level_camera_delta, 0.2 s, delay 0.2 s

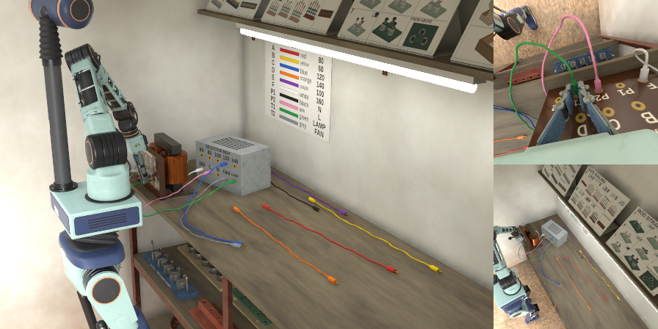R -404 893 2548, 21 97 10, -46 1 89, 12. Base. Camera 966, 0 31 95, 100 1 0

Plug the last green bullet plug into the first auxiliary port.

R518500509500500500488 B500500500
